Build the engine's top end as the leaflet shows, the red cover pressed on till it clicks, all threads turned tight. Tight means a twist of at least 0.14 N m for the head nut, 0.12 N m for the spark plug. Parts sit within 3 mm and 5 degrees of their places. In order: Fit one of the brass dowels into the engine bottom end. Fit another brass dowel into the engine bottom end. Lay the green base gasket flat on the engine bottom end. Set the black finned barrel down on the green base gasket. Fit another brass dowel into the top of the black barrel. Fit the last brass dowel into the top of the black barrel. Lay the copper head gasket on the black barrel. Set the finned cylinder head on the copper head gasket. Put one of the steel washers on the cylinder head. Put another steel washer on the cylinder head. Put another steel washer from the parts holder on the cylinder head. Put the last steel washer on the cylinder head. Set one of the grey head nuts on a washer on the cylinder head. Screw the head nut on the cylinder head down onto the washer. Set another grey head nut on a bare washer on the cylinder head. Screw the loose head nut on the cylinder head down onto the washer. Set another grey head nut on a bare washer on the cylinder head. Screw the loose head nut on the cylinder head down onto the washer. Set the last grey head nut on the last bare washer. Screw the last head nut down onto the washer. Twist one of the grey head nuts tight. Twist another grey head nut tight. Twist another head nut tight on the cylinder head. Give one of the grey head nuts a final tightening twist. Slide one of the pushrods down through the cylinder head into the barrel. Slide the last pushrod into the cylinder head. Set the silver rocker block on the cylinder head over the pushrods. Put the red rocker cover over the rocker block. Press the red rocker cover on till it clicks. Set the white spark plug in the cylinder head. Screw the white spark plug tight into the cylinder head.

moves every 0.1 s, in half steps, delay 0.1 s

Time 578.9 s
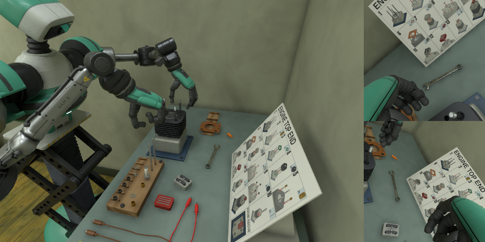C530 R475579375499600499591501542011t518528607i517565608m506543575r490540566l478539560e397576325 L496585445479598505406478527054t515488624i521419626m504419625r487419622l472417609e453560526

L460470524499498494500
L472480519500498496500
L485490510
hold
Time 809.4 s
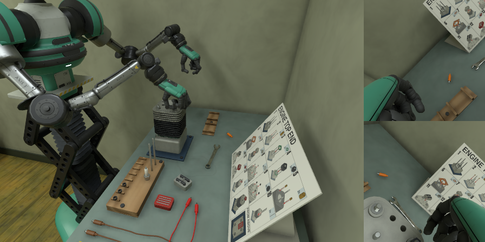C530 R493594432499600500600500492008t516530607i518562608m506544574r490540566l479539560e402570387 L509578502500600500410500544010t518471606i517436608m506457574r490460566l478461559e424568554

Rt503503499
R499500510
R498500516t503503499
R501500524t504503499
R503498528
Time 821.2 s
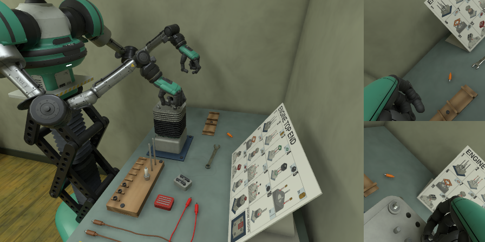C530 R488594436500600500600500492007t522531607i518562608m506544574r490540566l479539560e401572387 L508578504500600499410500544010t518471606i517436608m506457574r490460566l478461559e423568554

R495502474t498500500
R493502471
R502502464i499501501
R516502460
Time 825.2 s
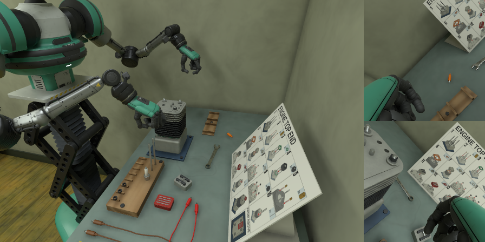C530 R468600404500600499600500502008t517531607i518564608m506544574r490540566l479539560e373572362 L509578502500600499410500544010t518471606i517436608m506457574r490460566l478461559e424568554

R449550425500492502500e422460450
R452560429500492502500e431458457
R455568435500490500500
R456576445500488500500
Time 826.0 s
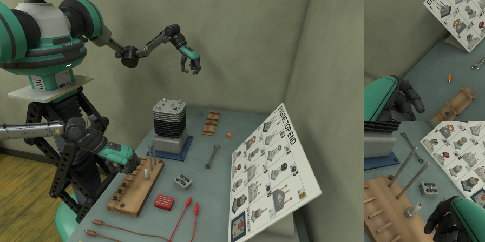C530 R448627379500600499598501518008t517531607i518564608m506544574r490540566l479539560e347559348 L509578502500600500410500544010t518471606i517436608m506457574r490460566l478461559e424568554

R483532488500490500500
R489516493
hold
hold
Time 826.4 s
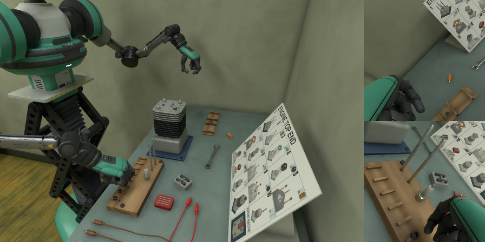C530 R444634376499600500597501524008t517531607i518564608m506544574r490540566l479539560e346557347 L509578502500600500410500544010t518471606i517436608m506457574r490460566l478461559e424568554

hold
R509510511500498500500
R518520518
R514526515498498500500
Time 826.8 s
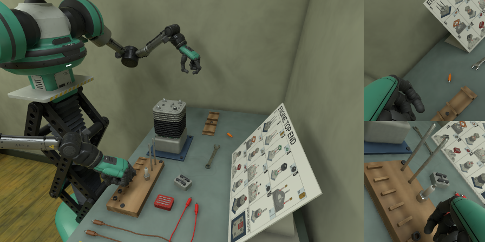C530 R445636377499600500597501525008t517531607i518564608m506544574r490540566l479539560e346558348 L509578502500600500410500544010t518471606i517436608m506457574r490460566l478461559e424568554

R507524507
R500516502
R500506500
hold
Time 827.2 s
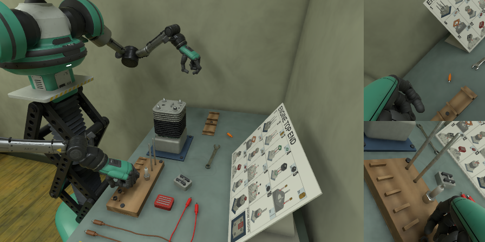C530 R447640378499600499597501526008t517531607i518564608m506544574r490540566l479539560e348562350 L509578502500600500410500544010t518471606i517436608m506457574r490460566l478461559e424568554

hold
Rt500502500i500497500
Rt500504500i500495500
Rt500504500
Rt500503500i501495500
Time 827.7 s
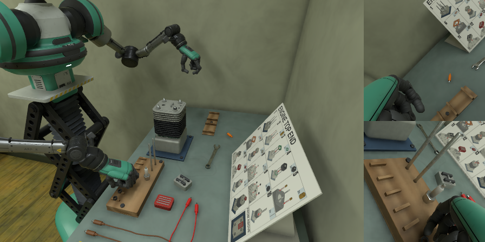C530 R447640378499600499597501526004t517533607i518561608m506544574r490540566l479539560e348562350 L509578502500600500410500544010t518471606i517436608m506457574r490460566l478461559e424568554

Rt500502500i501495500
Rt500498499i500499499
Rt500501498i500498498m500500498r500501498l500501498
Rt501502498i501498498m500500497r500500497l501500497
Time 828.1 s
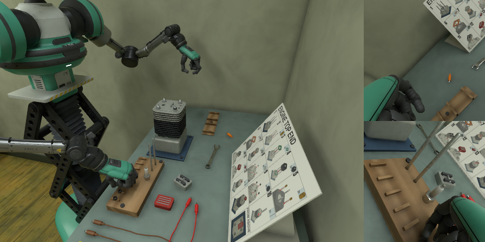C530 R447640378499600499597501526003t517533607i518558608m506544574r490540566l479539560e348562350 L509578502500600500410500544010t518471606i517436608m506457574r490460566l478461559e424568554

Rt501504498i501497498m500500497l501500497
Ri501496499m500500497r500500497l501500497
Rt500503499m500500497r500500497
Rm500500497l500500498
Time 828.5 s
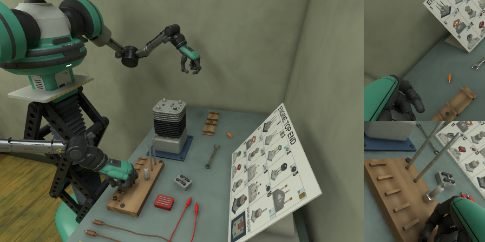C530 R447640378499600499597501526002t518534606i519558608m506544571r491540562l479539556e348562350 L509578502500600500410500544010t518471606i517436608m506457574r490460566l478461559e424568554

Ri500496498m500500497r500500497l500501498
R500498500 L500496500
R500488500m500500497r499501498l500501498 L500478498
R500474504 L500456498
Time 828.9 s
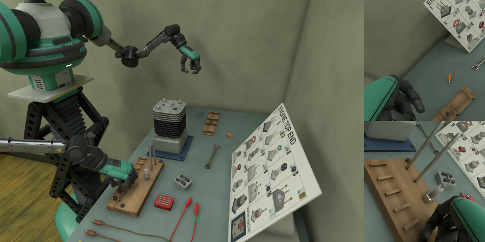C530 R447639378499600499597501526002t518534606i518558608m506544567r491540559l479540553e348562350 L509578502500600500410500544010t518471606i517436608m506457574r490460566l478461559e424568554

R497458525 L500442498502500500500
R493446549m500501499r500502499l500501499 L500440500
R494436571 L500448500
R497430581500498500500 L500462502
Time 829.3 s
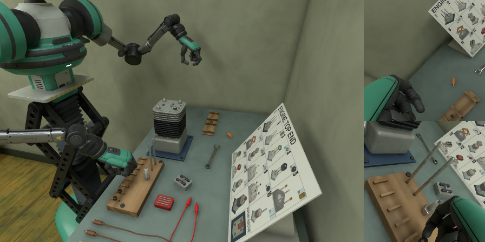C530 R446630385499600499597501526002t518534606i518558608m506544565r490542558l478541552e347561349 L509566502500600500410500544010t518471606i517436608m506457574r490460566l478461559e428564553

R503426584 L500480502
R509424582
R517424581
R525424578
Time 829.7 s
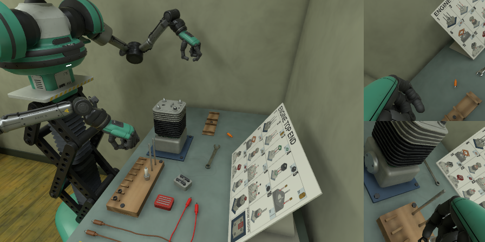C530 R447615402500600498596501526002t518534606i518558608m506545565r490542557l478541552e351565352 L509562502500600500410500544010t518471606i517436608m506457574r490460566l478461559e431562553

R529424577
R533424577
R537428580
R543434582
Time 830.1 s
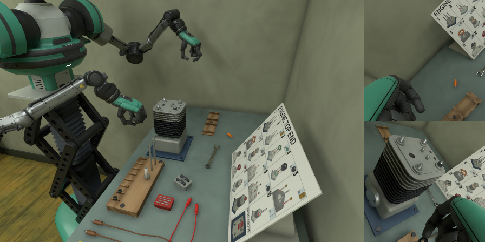C530 R454599418500600498596501526002t518534606i518558608m506545565r490542557l478541552e365572360 L509562502500600500410500544010t518471606i517436608m506457574r490460566l478461559e431562553

R548446585
R554458587502500500500
R560472588
R564486588
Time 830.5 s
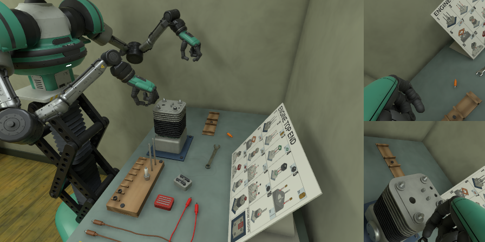C530 R465589436499600499596501526002t518534606i518558608m506545565r490542557l478541552e385575373 L509562502500600500410500544010t518471606i517436608m506457574r490460566l478461559e431562553

R559496580500500500500
R552500567
R537504546
R523508528
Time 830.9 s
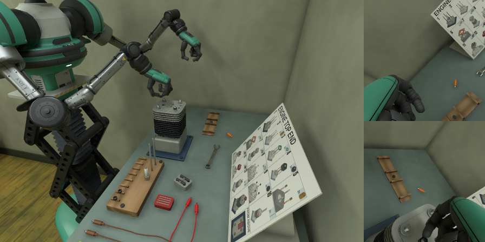C530 R477588452499600499596502526002t518534606i518558608m506545565r490542557l478541552e400573388 L509562502500600500410500544010t518471606i517436608m506457574r490460566l478461559e431562553

R511508513
hold
hold
hold
hold
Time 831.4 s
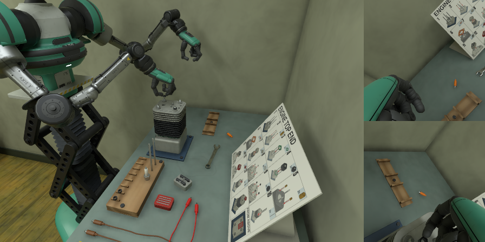C530 R479589454499600499597501526002t518534606i518558608m506545565r490542557l478541552e402572391 L509562502500600500410500544010t518471606i517436608m506457574r490460566l478461559e431562553

R498502500504502502500
R496502504510502501500
R497502506512500503500e495500489
R497500506512500503500
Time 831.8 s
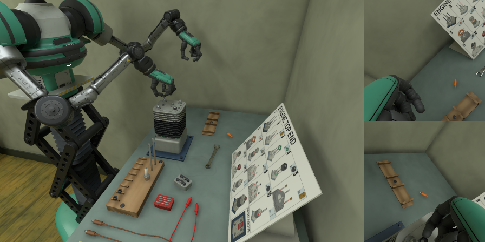C530 R479590455499600503597500525002t518534606i518558608m506545565r490542557l478541552e401573391 L509562502500600500410500544010t518471606i517436608m506457574r490460566l478461559e431562553

R498500504512500503500e500494482
R497502506512500503500
R498504504510500501500
R496506504508500501500
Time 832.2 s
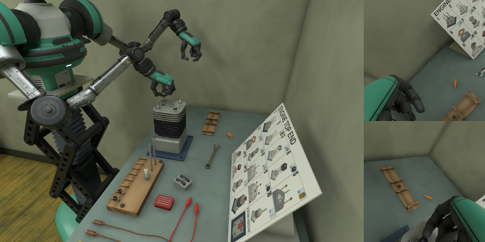C530 R478590456497599512597500525002t518534606i518558608m506545565r490542557l478541552e400573388 L509562502500600500410500544010t518471606i517436608m506457574r490460566l478461559e431562553

R498506502
R500504500
hold
R500502500
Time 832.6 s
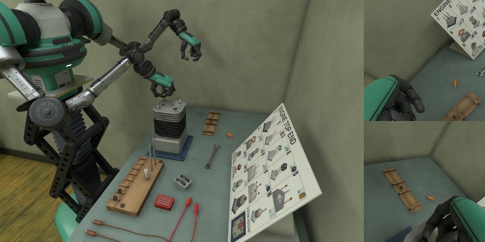C530 R478591457496599514597500525002t518534606i518558608m506545565r490542557l478541552e399574388 L509562502500600500410500544010t518471606i517436608m506457574r490460566l478461559e431562553

R502502500
R502504500
hold
R500502500
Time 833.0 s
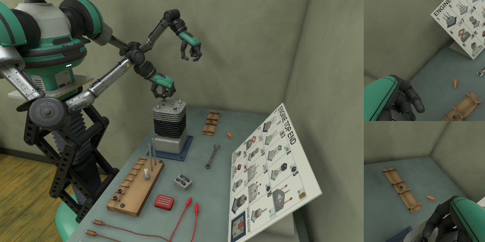C530 R478592457496599514597500525002t518534606i518558608m506545565r490542557l478541552e399574388 L509562502500600500410500544010t518471606i517436608m506457574r490460566l478461559e431562553

R500502500
hold
R500502500
R500502500
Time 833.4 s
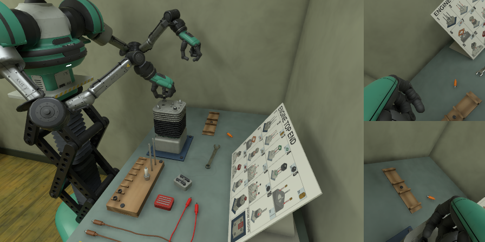C530 R478592457496599514597500525002t518534606i518558608m506545565r490542557l478541552e399574388 L509562502500600500410500544010t518471606i517436608m506457574r490460566l478461559e431562553

hold
hold
hold
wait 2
R500500500
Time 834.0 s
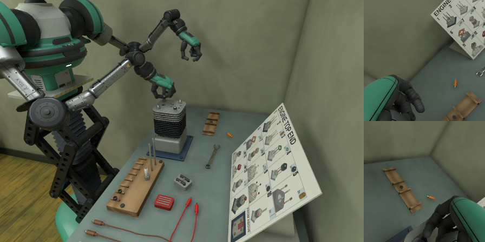C530 R478593457496599514597500525002t518534606i518558608m506545565r490542557l478541552e399574388 L509562502500600500410500544010t518471606i517436608m506457574r490460566l478461559e431562553

R500502500
hold
R500502500
hold
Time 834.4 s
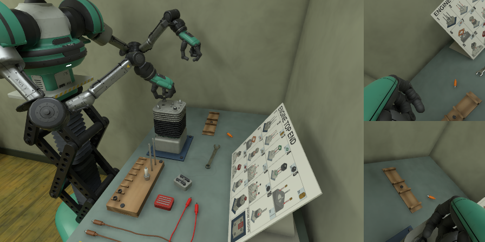C530 R478593457497599514597500525002t518534606i518557608m506545565r490542557l478541552e399574388 L509562502500600500410500544010t518471606i517436608m506457574r490460566l478461559e431562553

hold
R500502500492500499500t500501499i500498499
R498504500483500496500t500500501i500499500e512490499
R498506500479500494500t500499500i500501500
R498506498479500496500t500498500i500502500
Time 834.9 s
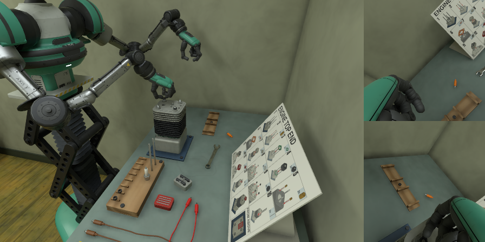C530 R478593457498600507597500526002t518534606i518558608m506545565r490542557l478541552e400573389 L509562502500600500410500544010t518471606i517436608m506457574r490460566l478461559e431562553

R499504494488500497500t500497500i500503500
R502500486t500497500i500503500
R504500481t500499500
R506498483i500502500m500499504r500500502l500498502
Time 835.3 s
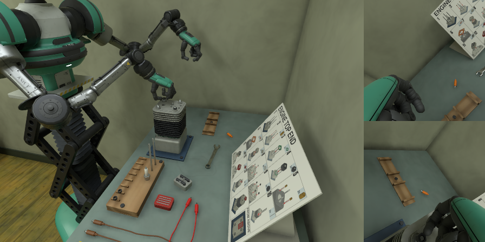C530 R479594454500600500597500525007t518530606i518561608m506545565r490542557l478541552e401572388 L509562502500600500410500544010t518471606i517436608m506457574r490460566l478461559e431562553

R514498496m500500506r500500504l501498503
R519500508m500500506r500499504l500498506
R511500513m500500505
R497500512m500499504r500500502l500500503
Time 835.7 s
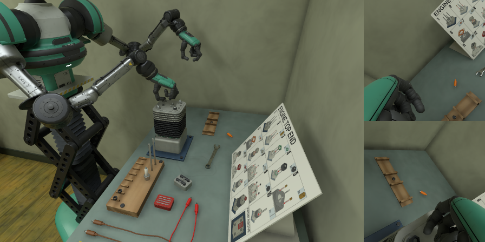C530 R481594454500600500597500526008t517531606i518563608m506544571r490542561l478539556e402571388 L509562502500600500410500544010t518471606i517436608m506457574r490460566l478461559e431562553

R489498513r500500502l501500502
R490498517t502501500
R492498523r500500502
R495500527
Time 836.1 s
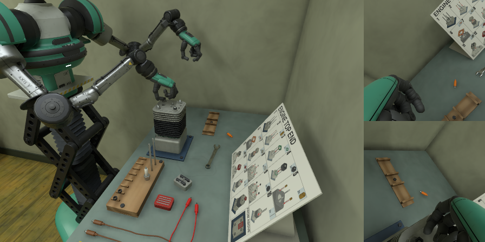C530 R480594456500600500597500525008t514530607i518563608m506543574r490541564l479539559e403571390 L509562502500600500410500544010t518471606i517436608m506457574r490460566l478461559e431562553

R499500528t505502499r500499501
R504500522t505503498r500499501
R495500511
R480500502t501502499
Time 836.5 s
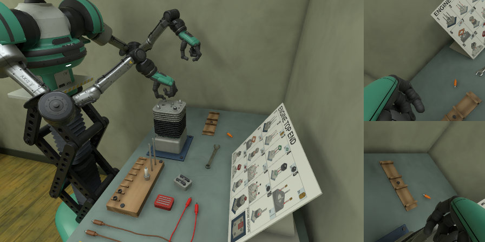C530 R480594460500600500597500526007t519531606i518563608m506543574r490541565l479539559e403571392 L509562503500600500410500544010t518471606i517436608m506457574r490460566l478461559e431562553

R471500491t499500500r500500501
R472498483t498499501
R486498483
R501500490
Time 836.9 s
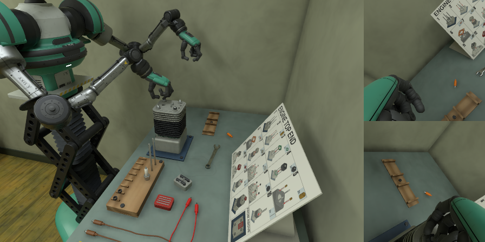C530 R475594458500600500597500526007t518531607i518564608m506543574r490541566l479539559e400573389 L509562502500600500410500544010t518471606i517436608m506457574r490460566l478461559e431562553

R511502487t499500500
R510502481i499499500
R508502477
R505502471
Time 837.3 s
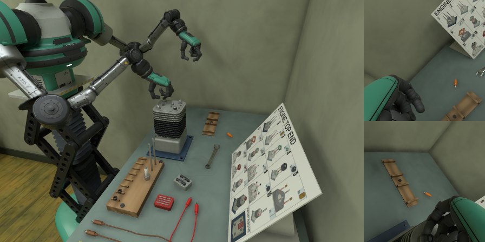C530 R476594458500600500596500526007t517531607i518564608m506543574r490541566l479539559e401573389 L509563503500600500410500544010t518471606i517436608m506457574r490460566l478461559e431562553

R499502474i499497499
R496500482
R507500491i500496498
R522500500i500498499
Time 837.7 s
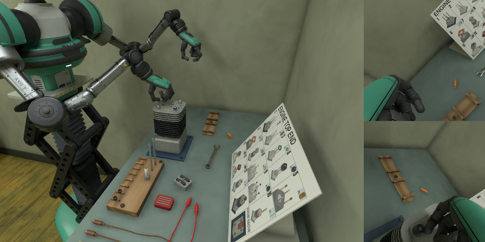C530 R476594452500600500597500526007t517531607i518563608m507543574r490541566l479539559e399573386 L509562502500600500410500544010t518471606i517436608m506457574r490460566l478461559e431562553

R529498509i500500499
R528500513i500501500
R511500513
R495500509
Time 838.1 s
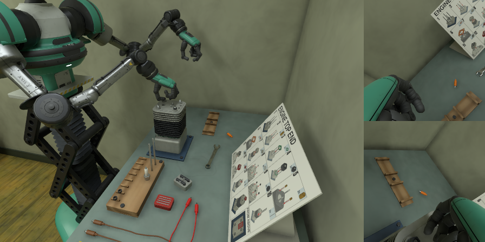C530 R482594454500600500597500526007t517531607i518562607m507543574r490541566l479539559e402571389 L509562502500600500410500544010t518471606i517436608m506457574r490460566l478461559e431562553

R487498513
R490500517t502500500
R492500523t504500500
R495500527
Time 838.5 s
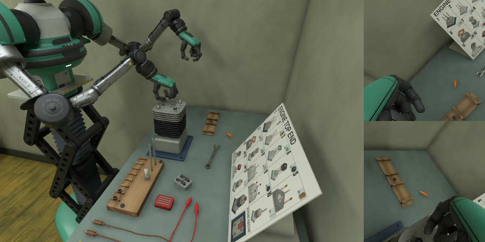C530 R480594455500600500597500525006t513531606i518563607m507543574r490541566l479539559e402571390 L509562502500600500410500544010t518471606i517436608m506457574r490460566l478461559e431562553

R497500530t508500499
R501502528
R496502517t506503497
R482502504t501502499
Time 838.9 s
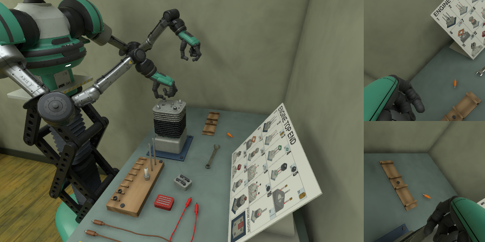C530 R480594460500600500597500526007t520531606i518563607m507543574r490541566l479539559e403572392 L508562502500600500410500544010t518471606i517436608m506457574r490460566l478461559e431562553

R471500491t498500500
R472498483t497500501
R486498483
R501500490
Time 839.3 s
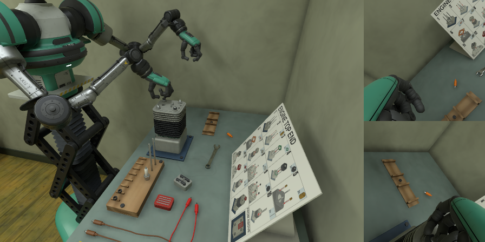C530 R475594458500600500597500526007t519532606i518563608m507543574r490541566l479539559e401573390 L509562502500600500410500544010t518471606i517436608m506457574r490460566l478461559e431562553

R511502487t499500500
R510502481e504492485
R509500475i499500501e502492484
R505500471
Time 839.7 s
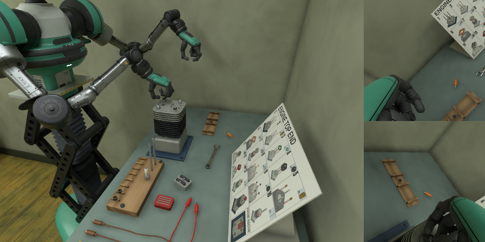C530 R476594458500600500596500526007t518532606i518564608m507543574r490541566l479539559e401573389 L509563503500600500410500544010t518471606i517436608m506457574r490460566l478461559e431562553

R499502472i499497500
R496502482i500496499
R507500491
R520498500
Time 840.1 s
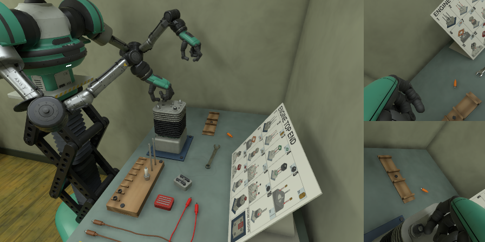C530 R476594452500600500597500526006t517531606i518562608m507543574r490541566l479539559e400572386 L509562502500600500410500544010t518471606i517436608m506457574r490460566l478461559e431562553

R520498502i500500499
Ri500501500
hold
hold
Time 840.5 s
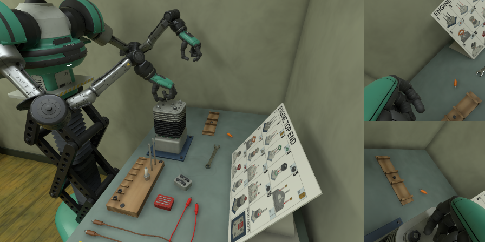C530 R479594453500600500597500526006t517532606i518562608m507543574r490541566l479539559e401571387 L509563502500600500410500544010t518471606i517436608m506457574r490460566l478461559e431562553

hold
hold
R509500507498500500500
R517500512
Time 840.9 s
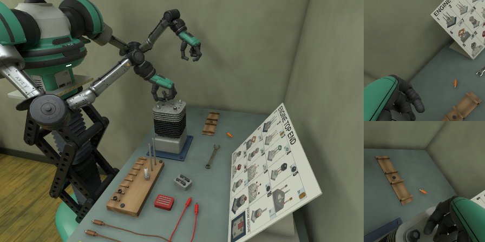C530 R480594453500600499597500526006t517532606i518562608m507543574r490541566l479539559e402571387 L509562502500600500410500544010t518471606i517436608m506457574r490460566l478461559e431562553

R511500513
R497498510
R489498513t501500500
R490500519
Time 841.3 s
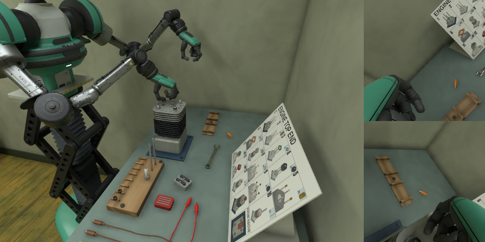C530 R481594454500600499597500525006t515532606i518563608m507543574r490541566l479539559e403571389 L509562502500600500410500544010t518471606i517436608m506457574r490460566l478461559e431562553

R492500523
R493500527t506499500
R497500528
R499502530t510500500
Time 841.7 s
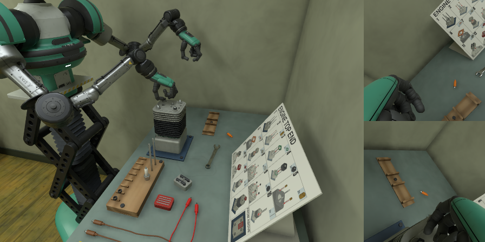C530 R480594456500600499597500525008t512530607i518563608m507543574r490541566l479539559e403571390 L509562501500600501410500544010t518471606i517436608m506457574r490460566l478461559e431562553

R494502521t508502499
R483500506
R473500491t498501499
R472500483t496500500
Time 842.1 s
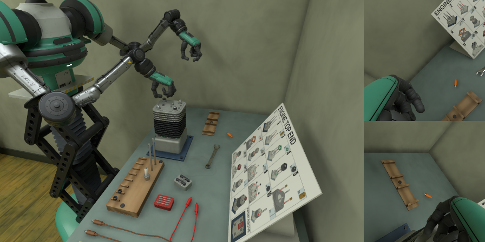C530 R478594460500600499597500526007t522531607i518563608m507543574r490541566l479539559e403572392 L509563503500600500410500544010t518471606i517436608m506457574r490460566l478461559e431562553

R486500483t496500500
R501498488
R511500487
R512500481
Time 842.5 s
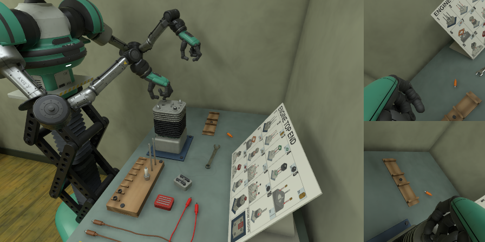C530 R475594458500600499597500526007t518531607i518563608m507543574r490541566l479539559e401573389 L509562503500600500410500544010t518471606i517436608m506457574r490460566l478461559e431562553

R509500475
R505500469
R499500472i499497499
R496500484
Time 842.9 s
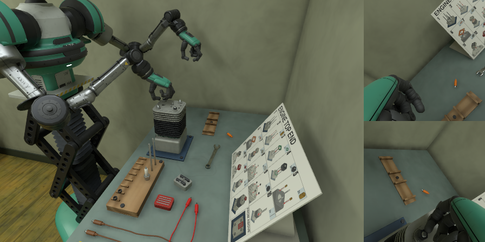C530 R477594454500600499597500526008t518531607i518565609m507543574r490541566l479539559e400572388 L509563502500600500410500544010t518471606i517436608m506457574r490460566l478461559e431562553

R507500493i500496498
R522500500i500498499
R529500507i500499500
R527500511i500501501
